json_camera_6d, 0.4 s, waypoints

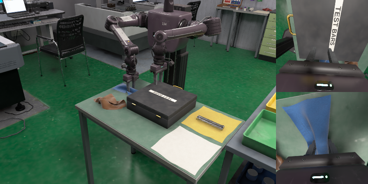R -50 -23 1656, -1 87 48, 71 -34 62, 39. L 126 -67 1469, -1 88 48, -68 35 -65, 40. Base. Camera 797, 1 -88 -48
{"right": {"position": [-0.050, -0.023, 1.656], "rotation": [-0.709, -0.350, 0.613, 0.706, -0.335, 0.624], "gripper": 0.039}, "left": {"position": [0.126, -0.067, 1.469], "rotation": [0.735, 0.334, -0.591, -0.679, 0.350, -0.646], "gripper": 0.040}, "base": [0.000, 0.000, 0.000]}

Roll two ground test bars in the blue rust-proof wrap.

{"right": {"position": [-0.050, -0.031, 1.651], "rotation": [-0.710, -0.350, 0.612, 0.704, -0.334, 0.626], "gripper": 0.035}, "left": {"position": [0.125, -0.067, 1.469], "rotation": [0.734, 0.334, -0.591, -0.679, 0.354, -0.643], "gripper": 0.040}, "base": [0.000, 0.001, 0.000]}
